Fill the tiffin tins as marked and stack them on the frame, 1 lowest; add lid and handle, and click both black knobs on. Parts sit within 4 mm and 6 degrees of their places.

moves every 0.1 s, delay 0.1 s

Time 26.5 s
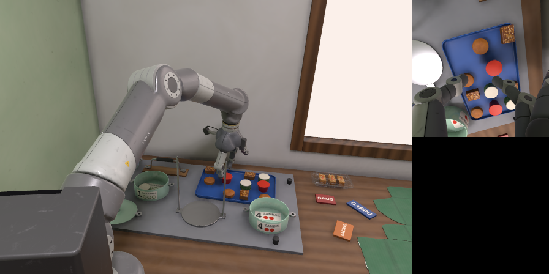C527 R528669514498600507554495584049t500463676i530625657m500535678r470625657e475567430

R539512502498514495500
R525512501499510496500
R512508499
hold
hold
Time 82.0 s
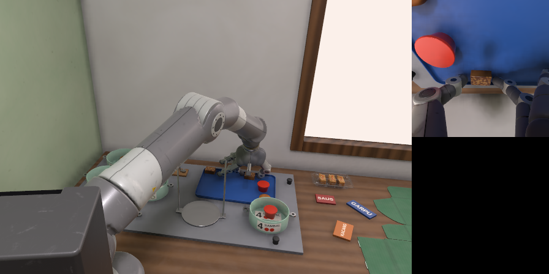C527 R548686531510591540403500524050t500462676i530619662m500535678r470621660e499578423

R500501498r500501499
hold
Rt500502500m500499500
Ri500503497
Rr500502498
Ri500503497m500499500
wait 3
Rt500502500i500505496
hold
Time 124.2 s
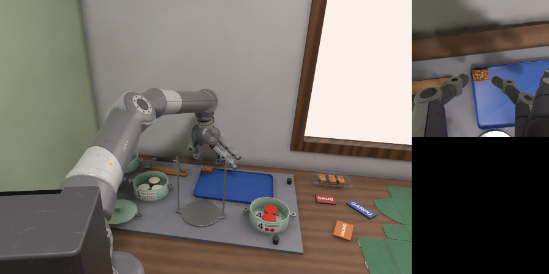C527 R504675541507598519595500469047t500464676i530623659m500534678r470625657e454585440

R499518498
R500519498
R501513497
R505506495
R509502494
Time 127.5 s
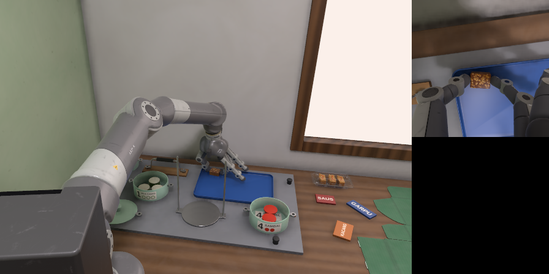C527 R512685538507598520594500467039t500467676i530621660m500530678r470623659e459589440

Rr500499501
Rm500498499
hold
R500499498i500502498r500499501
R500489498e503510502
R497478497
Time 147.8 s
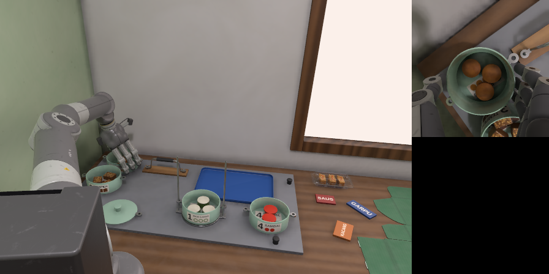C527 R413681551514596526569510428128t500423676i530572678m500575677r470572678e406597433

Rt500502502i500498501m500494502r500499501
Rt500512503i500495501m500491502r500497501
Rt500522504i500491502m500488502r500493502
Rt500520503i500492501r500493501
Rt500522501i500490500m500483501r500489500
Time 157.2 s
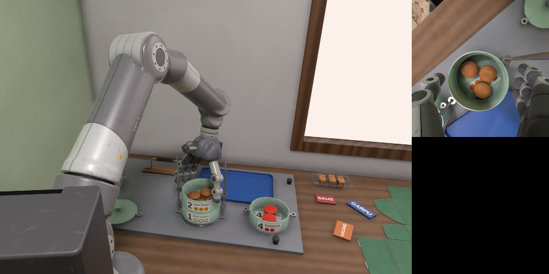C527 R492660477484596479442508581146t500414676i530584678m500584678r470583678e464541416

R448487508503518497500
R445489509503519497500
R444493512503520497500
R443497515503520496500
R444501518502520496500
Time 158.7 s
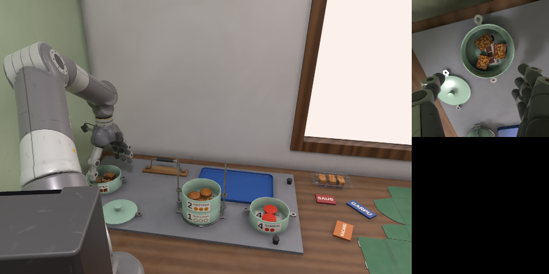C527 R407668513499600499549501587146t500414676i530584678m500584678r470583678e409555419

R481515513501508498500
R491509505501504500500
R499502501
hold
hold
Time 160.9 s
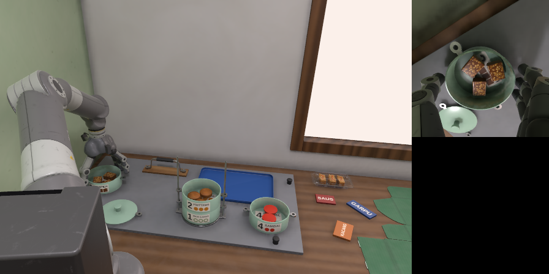C527 R403681517500600500564500577146t500414676i530584678m500584678r470583678e405568425

Rt500513500i500489500m500488500r500488500
Ri500489500m500488500r500488500
Rt500509500i500489500m500488500r500489500
Rt500495500i500489499m500501500r500490500
Rt500501502i500499500m500495501r500498500
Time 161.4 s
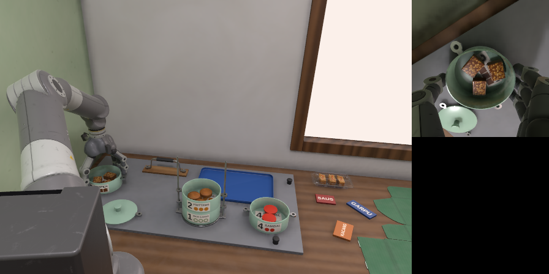C527 R403681517500600500564500577128t500423675i530570678m500574677r470570678e405568425

Rt500511504i500498501m500492502r500497501
Rt500522504i500498502m500488502r500496502
Rt500520503i500494501r500494501
Rt500522501i500490500m500483501r500489500
Rt500520501m500482501r500488500
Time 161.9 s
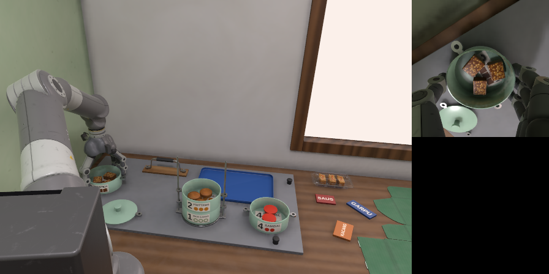C527 R403681516500600500564500577126t500425677i530568679m500574678r470567679e405568424

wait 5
R499500498
hold
hold
hold
R501490498
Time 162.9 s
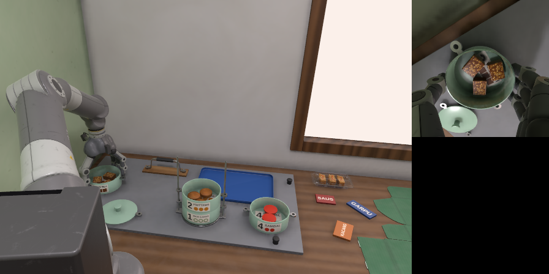C527 R403681516500600500564500577126t500424676i530567678m500573678r470566678e405568424

R503478497
R513468492500501500500
R524464485
R535462480500501500500
R541461477500502500500e513473488
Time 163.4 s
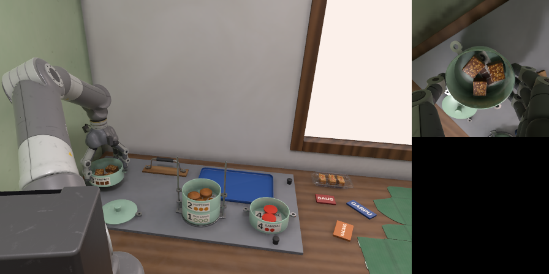C527 R410667512500600500564500577126t500424676i530567678m500573678r470566678e409553418

R543460476
R542461475499501500500
R544461476499502500500
R544460476
R543460476499501499500
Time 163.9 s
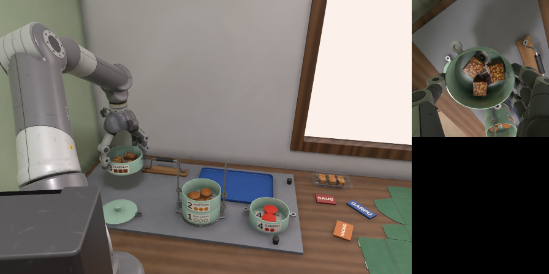C527 R434645501499600501567500574126t500424676i530567678m500573678r470566678e419535406

R543460476499502499500
R544461477
R545462478500501500500
R548467476
R550474475
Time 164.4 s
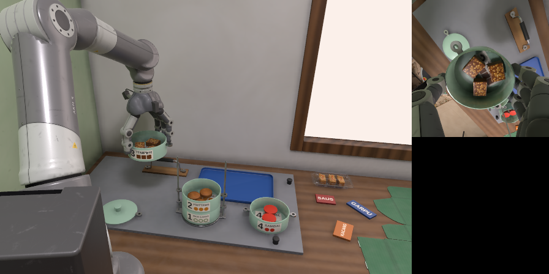C527 R461623488499600501568500573126t500424676i530567678m500573678r470566678e431523395

R554483474
R555492474499501499500e515501506
R554500475e513504511
R549505478
R540508482
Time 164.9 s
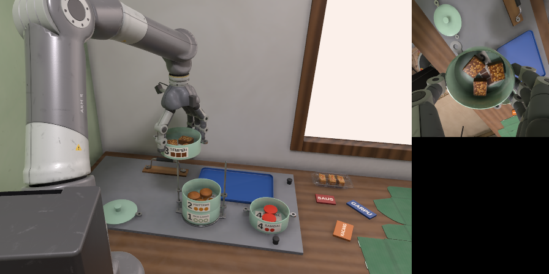C527 R490620476500600500569500572126t500424676i530567678m500573678r470566678e441520392

R530508485
R516504492
hold
hold
hold
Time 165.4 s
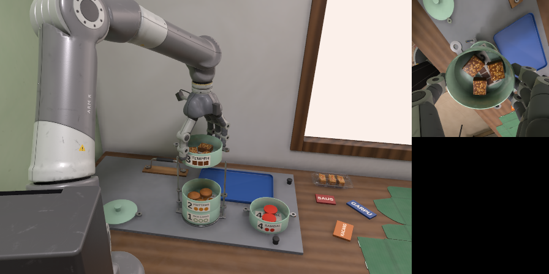C527 R499622472500600500569500572126t500424676i530567678m500573678r470566678e444521393

R500502501
R501504503500499500500
R500506504
R500508502
R500513501
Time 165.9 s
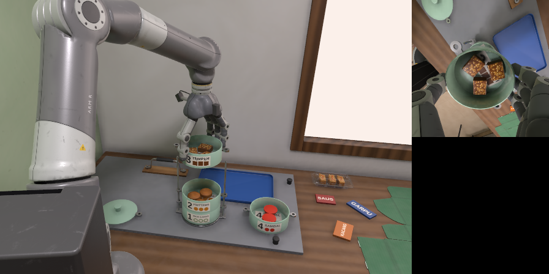C527 R499624474500600500568500573126t500424676i530567678m500573678r470566678e444522396

R500517501
R500517501
R500513500
R500509499
R500509498
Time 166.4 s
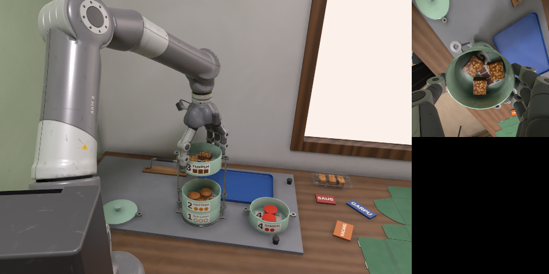C527 R499632475500600500568500573126t500424676i530567678m500573678r470566678e444524400

R500512499
R500517499
R500525499
R501531498
R501533498
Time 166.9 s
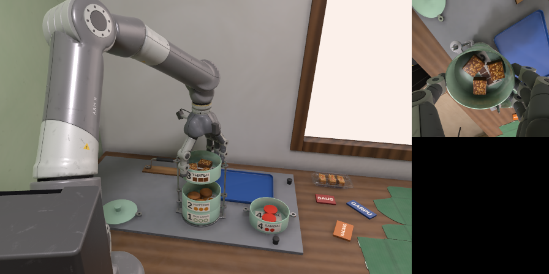C527 R499644475500600500568500573126t500424676i530567678m500573678r470566678e444528405

R500530498
R500523499
R501515499t500515502i500494501m500487502r500493501
R500507498t500505501i500498500m500496501r500498500
R500502498t500499500i500501500m500501500r500501500
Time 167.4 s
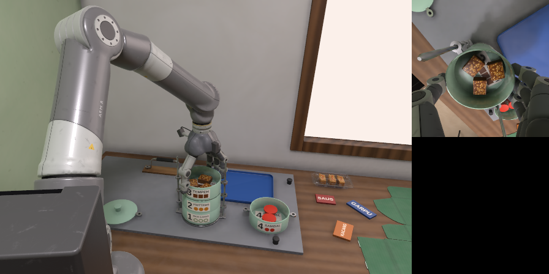C527 R499655476500600500568500573126t500424676i530567678m500573678r470567678e445532409

Rt500498500i500502500m500502500r500502500
Rt500497500i500503500m500503500r500503500
Rt500496500i500504500m500504500r500504500
Rt500491500i500513500m500509500r500513500
Rt500495500m500506500
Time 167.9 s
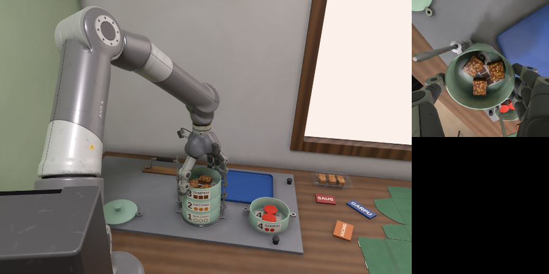C527 R499655475500600500568500573143t500416676i530577679m500582678r470576679e445532409

hold
Rt500501500m500499501
hold
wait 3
R505488494500499500500t500499500i500502500m500501500r500502500
R513478489500498500500e503497496
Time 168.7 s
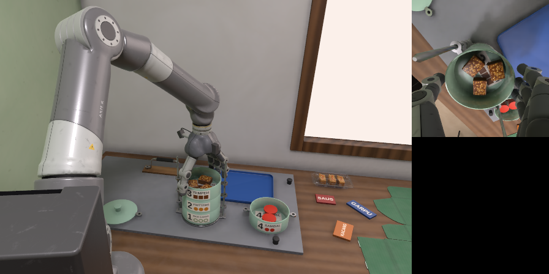C527 R500654475500600500568500573144t500415676i530582678m500582678r470582678e446531408

R530485479500497500500e512500499
R546501473500495500500e523506505
R557512479500495501500e533515515
R560518490500495500500
R560523498500494500500
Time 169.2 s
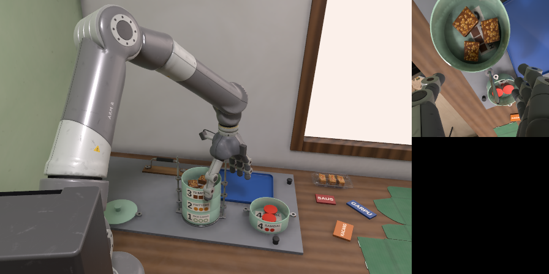C527 R528655466500600500560500580146t500414676i530584678m500583678r470583678e459533410

R560525502500494500500
R559525501501495499500
R553525501501495499500
R538524500
R524523500501499499500
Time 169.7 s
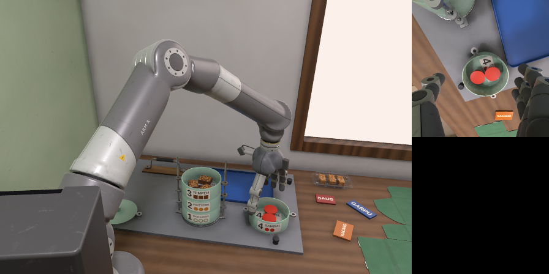C527 R554667468499600499554501584146t500414676i530584678m500583678r470583678e482551418

R511514500
hold
hold
hold
hold
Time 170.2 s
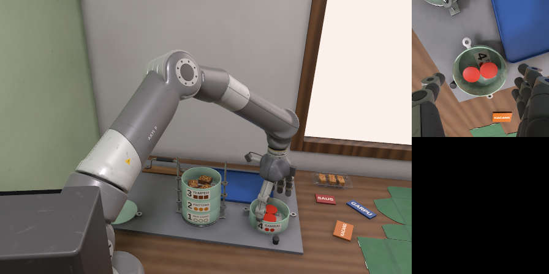C527 R557671468500600500554500584146t500414676i530584678m500583678r470583678e484553419

hold
R499508499500499500500
R499516499500498500500
R500519498500498500500
R500517498
R500515498
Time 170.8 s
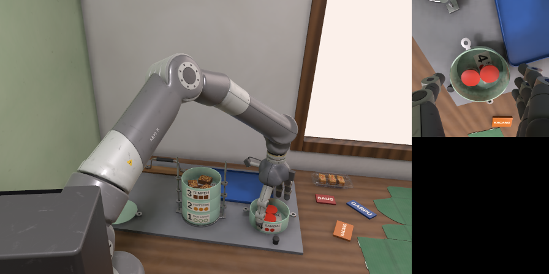C527 R557678468500600500552500586146t500414676i530584678m500583678r470583678e485557420

R499511499
R499506500
R500502499
hold
Rt500505500i500497500m500496500r500496500
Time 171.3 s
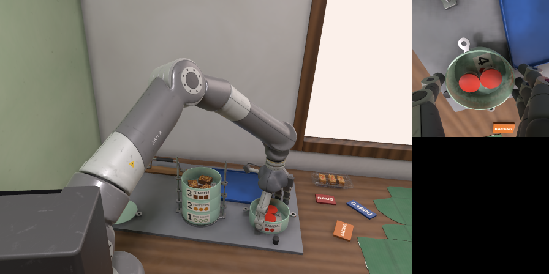C527 R557681468500600500552500586146t500414676i530584678m500583678r470583678e486558421

Rt500513500i500489500m500489500r500489500
Ri500489500m500489500r500489500
Rt500509500i500489500m500489500r500489500
Rt500495500i500490499m500501499r500489499
Rt500498501i500501500m500498500r500501500
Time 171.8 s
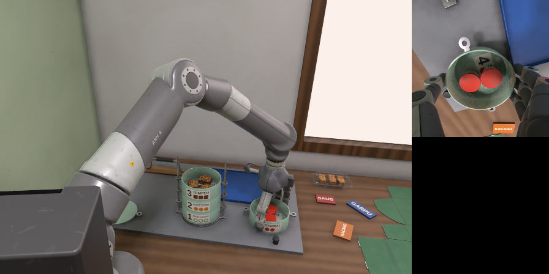C527 R557681468500600500552500586128t500423676i530569678m500574678r470569678e486558421

Rt500508503i500499501m500494502r500500501
Rt500518504i500497502m500490502r500496502
Rt500524502i500488501m500485501r500488501
Rm500483501
hold
hold
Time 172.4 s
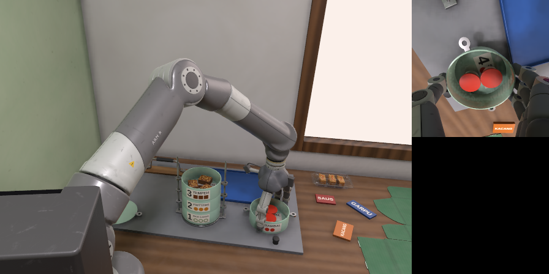C527 R557681468500600500552500586125t500425677i530567679m500573678r470567679e486558421

hold
hold
R499489499e495502503
R498476498e492495501
R493463496e487484496
R486454493e482476492
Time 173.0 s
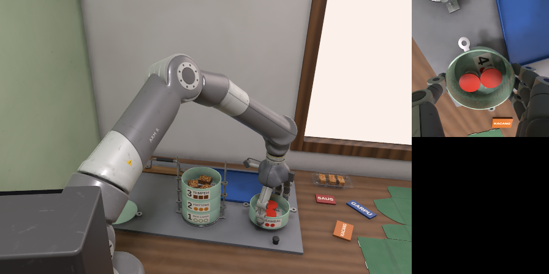C527 R555672467500600500552500586125t500425677i530567679m500573678r470567679e483553419

R480447491e477470488
R476443489e474468485
R475442488e474470483
R475442489e475473481
R474443490e476476480
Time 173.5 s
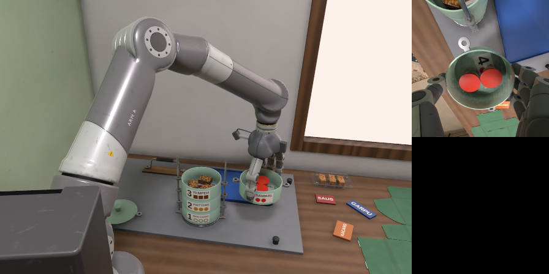C527 R543641462501600501552499586125t500425676i530567679m500573678r470567679e469532406

R473443492
R469446495
R463451500
R454471509
R446491518
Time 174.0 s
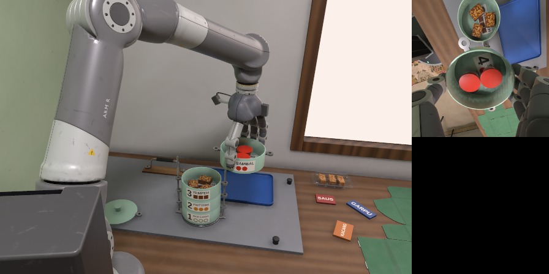C527 R521616462500600501552499586125t500425676i530567679m500573678r470567679e456520391

R445507523
R451513523
R461514518
R471512513
R485506507
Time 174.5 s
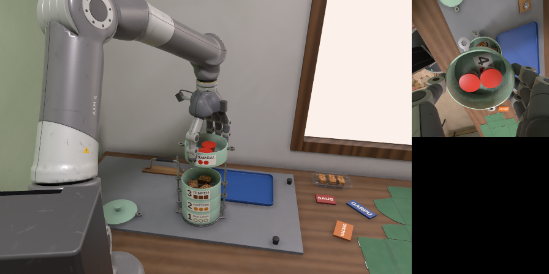C527 R499622472500600499552500586125t500425676i530567679m500573678r470567679e447520391

R496501501
hold
hold
R500502501
R500505504
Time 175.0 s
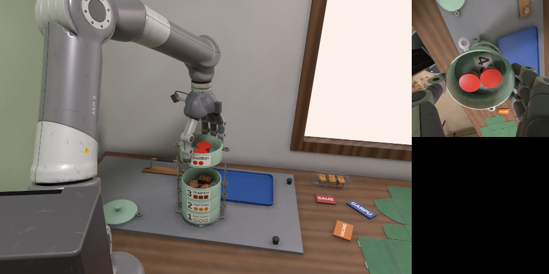C527 R499622473500600500552500586125t500425676i530567679m500573678r470567679e447520392

R500507504
R500509502
R501514501501501500500
R501518501
R500517501
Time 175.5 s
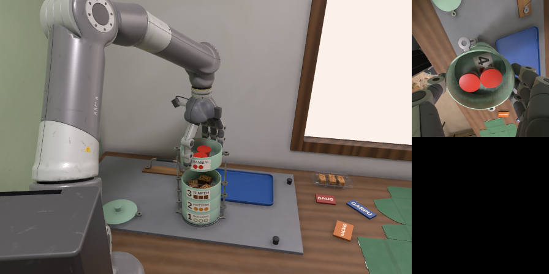C527 R499630475500600500552500585125t500425676i530567679m500573678r470567679e447522396

R500513500
R500510499
R500511498
R500516498e497511517
R500520498
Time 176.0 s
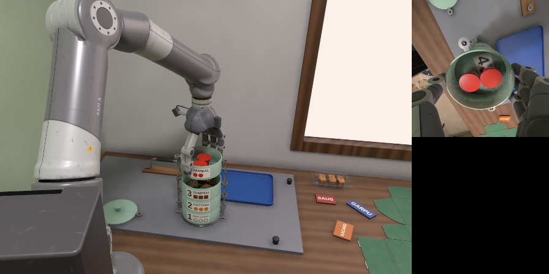C527 R499637475500600500552500585125t500425676i530567679m500573678r470567679e447524400

R500519499
R501516499t500515501i500493500m500488501r500493500
R501509498t500505501i500498500m500496501r500498500
Rt500499500i500501500m500501500r500501500
Rt500498500i500502500m500502500r500502500
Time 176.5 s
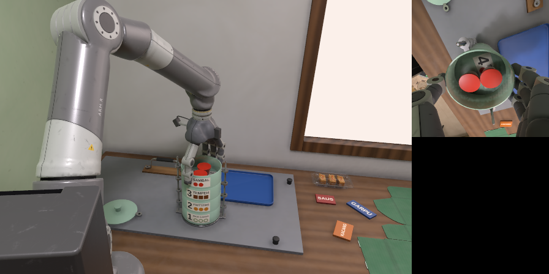C527 R499643475500600500552500585129t500422676i530569679m500575678r470569679e447526403

Rt500497500i500503500m500503500r500503500
Rt500496500i500504500m500504500r500504500
Rt500492500i500512500m500509500r500512500
Rt500494500m500505500
Rt500497500
Ri500503499r500503499
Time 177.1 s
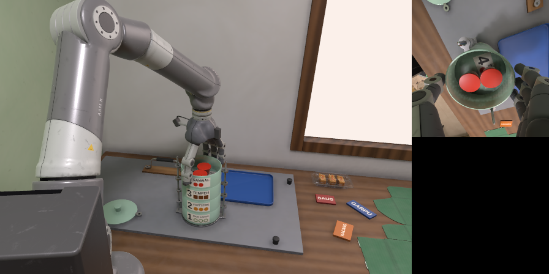C527 R499643475500600500552500585144t500415676i530581679m500582678r470581679e447526402

hold
hold
Rr500501500
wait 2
Ri500503500r500502500
Rt500498500i500511497m500502500r500513496
Rt500495500i500529489m500505500r500526490
Rt500493500i500530486m500507500r500530486
